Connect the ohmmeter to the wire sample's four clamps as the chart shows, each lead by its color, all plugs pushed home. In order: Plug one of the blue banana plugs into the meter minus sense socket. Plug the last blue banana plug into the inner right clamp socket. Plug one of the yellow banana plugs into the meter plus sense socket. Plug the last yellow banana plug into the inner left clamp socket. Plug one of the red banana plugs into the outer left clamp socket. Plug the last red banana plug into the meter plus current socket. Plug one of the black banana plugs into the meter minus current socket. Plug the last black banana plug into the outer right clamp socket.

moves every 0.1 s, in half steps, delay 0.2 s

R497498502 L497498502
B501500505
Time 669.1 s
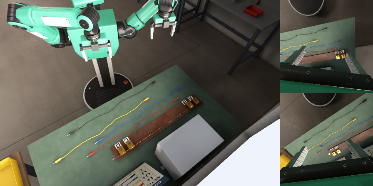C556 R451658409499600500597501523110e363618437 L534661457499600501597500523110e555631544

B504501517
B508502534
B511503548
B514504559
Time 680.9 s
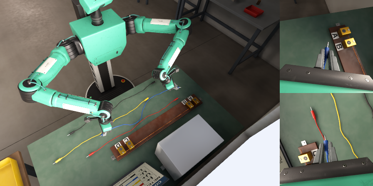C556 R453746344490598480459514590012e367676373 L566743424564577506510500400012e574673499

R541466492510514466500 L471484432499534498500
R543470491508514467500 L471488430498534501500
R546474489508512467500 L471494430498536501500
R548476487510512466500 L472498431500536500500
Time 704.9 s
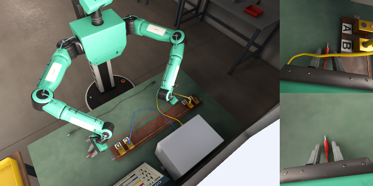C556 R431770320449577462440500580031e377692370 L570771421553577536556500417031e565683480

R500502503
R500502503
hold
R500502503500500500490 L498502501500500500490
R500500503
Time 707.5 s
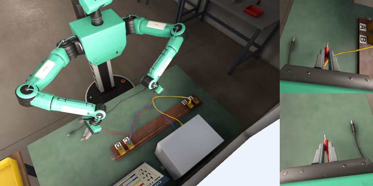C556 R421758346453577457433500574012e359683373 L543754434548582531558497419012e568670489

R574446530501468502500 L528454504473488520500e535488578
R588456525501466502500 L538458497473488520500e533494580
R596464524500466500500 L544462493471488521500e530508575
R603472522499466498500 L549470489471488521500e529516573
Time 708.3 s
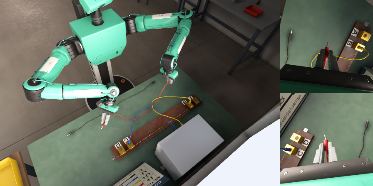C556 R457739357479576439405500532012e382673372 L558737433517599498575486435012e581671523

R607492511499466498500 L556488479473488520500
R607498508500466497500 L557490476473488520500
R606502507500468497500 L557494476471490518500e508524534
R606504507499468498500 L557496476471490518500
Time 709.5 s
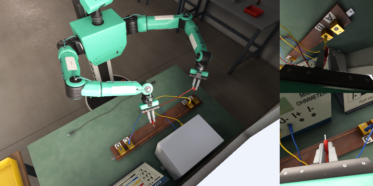C556 R528744361526577442409499459012e425680380 L596738417483578439594494467012e586692543

R552518467500480497500 L514538492484492512500
R530512470500488497500 L505532496489494505500
R514502478 L497520500
R502498489 L497506502
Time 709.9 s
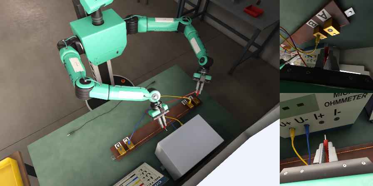C556 R543749355536577448418500443012e432686383 L602746414480565427597500474012e586700544

R498498497 L497500502
hold
hold
hold
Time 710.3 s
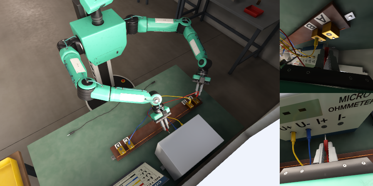C556 R545749353537577448418500443012e433687383 L602748414481564426597500475012e586701545

hold
R494498499 L494496499
R493498500 L493494498
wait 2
R497496500
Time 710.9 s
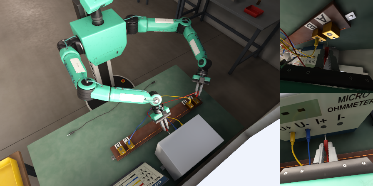C556 R544749353537577448418500443012e432687383 L601748414481564426597500475012e586701544

hold
R499498498500498500500 L498500501
R502498493 L500508503
R509496486500498500500 L500518503497502500500
R513496481500498500500 L501524502
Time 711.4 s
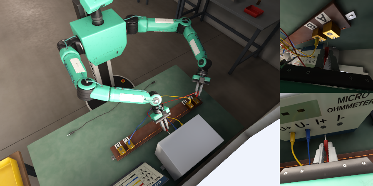C556 R544749352537577448419500442012e433687383 L601748414481564426597500474012e586701544

R512498479500498500500 L500526503
R509498481 L498520501
R505496486 L496514501e500504490
R504496492 L496508501e500500493
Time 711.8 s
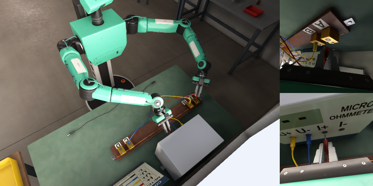C556 R548749348537577449419500441012e435689384 L602754414480563425596499474012e586704544

R502498493 L497506502
hold
hold
hold
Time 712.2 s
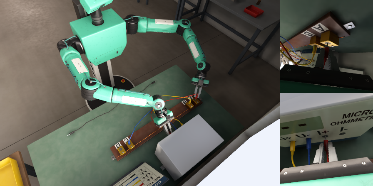C556 R549749346537577449419500441012e437689385 L602756414480563425597499474012e586704544

R503498490499500498500 L497512502
R509496481 L497522502
R512496479496500498500 L497530502504500499500
R510496480 L497530502
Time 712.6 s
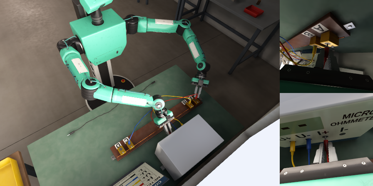C556 R550749345538577449419500441012e438690386 L602757414480563425597499474012e586705544

R510496480 L497534502507502500500
R508496484 L497534502
hold
L497522502
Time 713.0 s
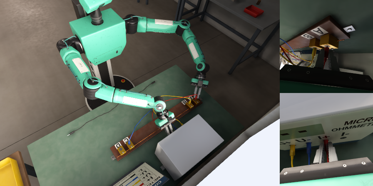C556 R551749344537577449419500441012e440691387 L602758414480562424596498474012e586706543

R500496493498500497500 L497510502506500501500
R494496499 L497498502503500500500
R494496502499500498500 L497494502
R494496502
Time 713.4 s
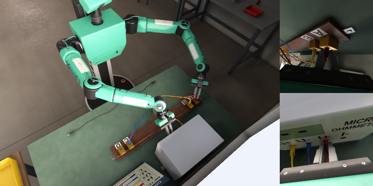C556 R551749344538577449419500441012e438691386 L602759414480563425597499474012e586706544

hold
hold
R494496502500500500516 L498494504500500500516
hold
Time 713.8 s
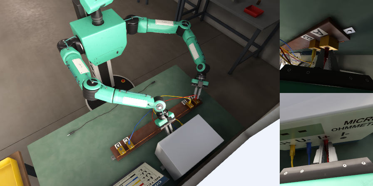C556 R551749344538577448419500441012e438691386 L602759414480563425596500474012e586706544

L497496502
hold
R496494505 L499494506
R491482514e500486500 L502484516
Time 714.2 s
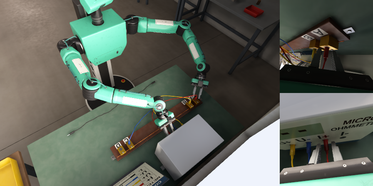C556 R550748344538577448419500441028e438690386 L602758415480563425596500474028e586706544

R476464522500504500503e484470495 L502466530503502498503
R460448527500508500500e475462489 L501450542508504494500
R442444525500516500500 L489440540515506489500
R421450518500526500500 L475440533521508485500
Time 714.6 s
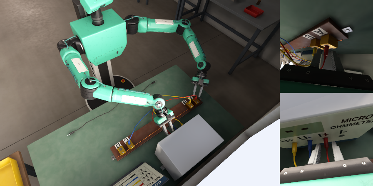C556 R547743347537577448418500442031e433684384 L603754419480565427596499473031e586702549

R403460513500532500500 L460444527526510481500e499450496
R391470510500532500500 L447452526530512480500
R385478509501532502500e435468483 L438460528530512480500
R383484509501532502500e437470484 L432468529527510480500
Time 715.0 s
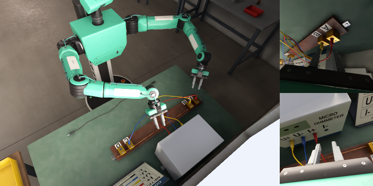C556 R529733351526576441409500459031e420675379 L597742426484578440594493466031e586692551

R384490510501532502500e435480486 L431476531526510481500
R383494509501530502500e433488487 L430482529527510483500
R383498509501530502500e432490488 L426488527527510483500
R381500510500530500500e431492491 L424490525527512483500
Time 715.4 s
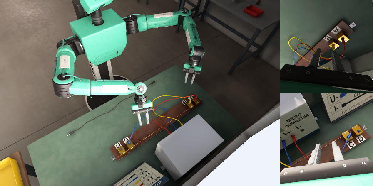C556 R504730353512577437402500481031e404669376 L583736433493591458589487457031e585685549

R381500510500530500500e431496493 L426494527527512483500
R381502510501532502500e429500495 L426496527527510483500
R381506510501532502500e430504496 L424500528527510483500
R383510509501530502500e427504499 L426504527526510481500
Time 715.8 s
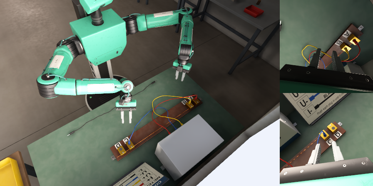C556 R479730355498576436400501503031e388668374 L567734439503597477583485447031e584678542

R383512509501530502500 L427506526524510482500
R381514510501530502500 L427510526525510484500
R384518510501530502500 L427514526527510483500
R384520510500532500500 L429518525527510483500
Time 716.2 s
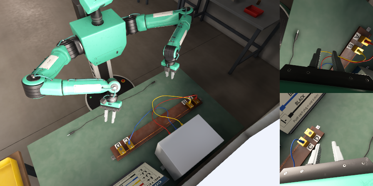C556 R454732356484577438403500526031e371669374 L551735444515599496577485438031e582672529

R387524511500532500500e425520513 L432522525527510483500
R387528511501532502500e427522516 L433528527527510483500
R389534511501532502500e429528517 L438534523526510481500
R395544512500532500500 L442542522527510480500
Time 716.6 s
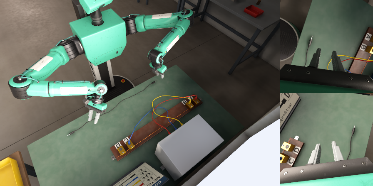C556 R429737358470577443412501547031e353674377 L536740450529595514570489429031e577668510

R407556511500532500500 L453550520529510482500
R421566511501532502500 L462558515529510482500e449516403
R440564509500528503500 L475556513524510485500e443500415
R463550507498520501500 L487542509516508488500e454494440
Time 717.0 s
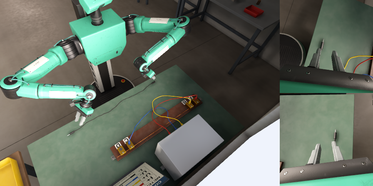C556 R407748360458577452426501567031e340682381 L524750454544585530563495422031e567670489

R483530507500512500500 L495524506510504493500
R495510506 L499510506
R501498504500502500500
hold
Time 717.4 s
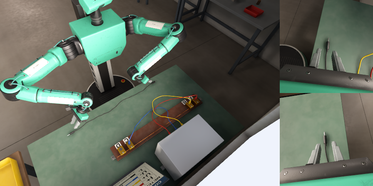C556 R399758361451577459435500576031e338686381 L522758455552577538559500419031e561670480

hold
hold
R501498502
R504498502 L502500503
hold
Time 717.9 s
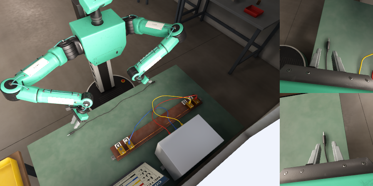C556 R399758361451577459436500577031e338686381 L522758455552577537559500419031e561670480

L502500503
hold
hold
R492508493500504500500 L511510509500498500500
R483520483500508500500 L526522516500496500500
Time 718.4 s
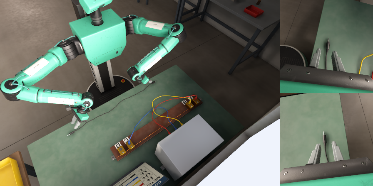C556 R400758361451577459436500577031e339686381 L522758455552577537559500419031e561670480

R477532475500512500500 L537536520500494500500
R474540472500514500500 L538542522500494500500
R481540481500510500500 L526542516500496500500
R492532493e512504493 L510534507
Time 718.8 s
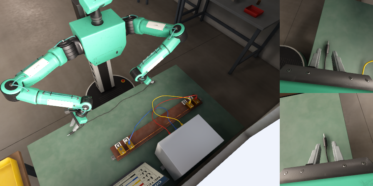C556 R396764356448577463441500581031e337689381 L528764458551577539561500421031e566675484

R497522500498502501500e514500492 L504524505
R501512502 L502514503
R500504503500500500500
hold
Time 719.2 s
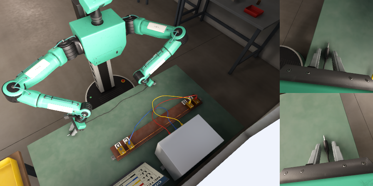C556 R394770354446576464444500583031e339690380 L530771460550576540562500422031e566678484

hold
R501500502502500499491 L500504503498500501490
R501500502502500499470 L500502503498500501469
R501498504500500500500 L503502500
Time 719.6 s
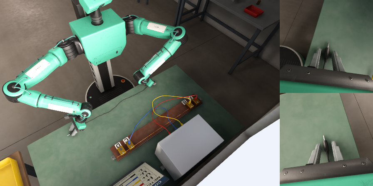C556 R394770354447577464444500583026e339690380 L530771460550577541562501422023e566678484

hold
hold
L501500502
R506492505 L496494498
R513482511500500497500 L491484491
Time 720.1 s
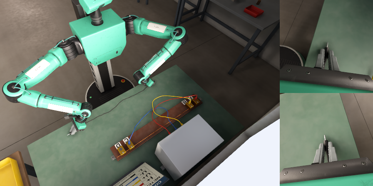C556 R394770354447577464444500583012e339690380 L530771460550577540562500422012e567678484

R521466512501502492500 L487464485499508498500
R524452512504506485500 L485446479499516498500
R526440508505508476500 L487434472500524500500e481452494
R530434500508510470500 L493428463500532500500e479446498
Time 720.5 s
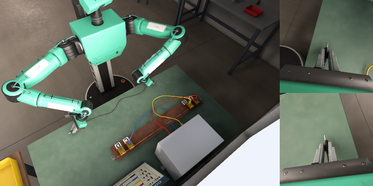C556 R398764356451580467446502584012e338688381 L528764456553577537558499418012e564674482

R537436493508512467500 L496432451500536500500
R545440490508512467500 L498440440500536500500
R554446486508512467500 L500450428500534500500
R559452482508512467500 L499458421499534498500
